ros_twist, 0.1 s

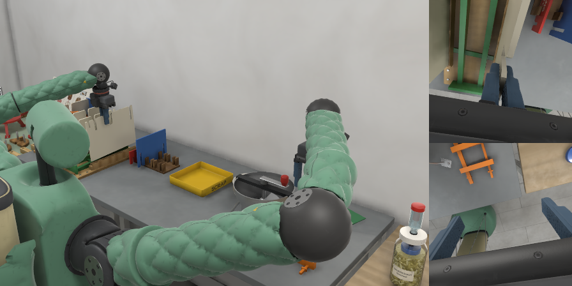R 579 -460 1118, 0 0 -100, 0 -100 0, 110. L 653 621 1026, 5 0 -100, 4 -100 0, 6. Base. Camera -449 -1043 1736, 67 63 -39, 68 -73 -1

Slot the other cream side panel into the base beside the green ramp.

right_twist: {linear: {x: 0.000, y: 0.000, z: 0.000}, angular: {x: 0.00, y: 0.00, z: 0.00}}
right_gripper: {position: 0.110}
left_twist: {linear: {x: 0.004, y: 0.007, z: -0.039}, angular: {x: 0.00, y: 0.00, z: 0.00}}
left_gripper: {position: 0.000}
cmd_vel: {linear: {x: 0.000, y: 0.000}, angular: {z: 0.00}}
